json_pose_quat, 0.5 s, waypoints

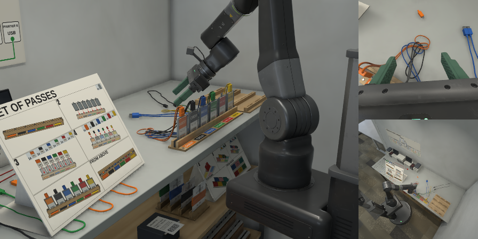R 516 -24 1042, 55 47 -69, 75 -65 15, 84. Base. Camera -510 957 1413, 68 -66 -31, -70 -72 0
{"arm": {"position": [0.516, -0.024, 1.042], "rotation": [0.098, -0.822, -0.410, -0.382], "gripper": 0.084}, "base": [0.000, 0.000, 0.000]}

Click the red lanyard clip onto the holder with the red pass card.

{"arm": {"position": [0.629, 0.015, 0.991], "rotation": [0.084, -0.783, -0.593, -0.167]}}
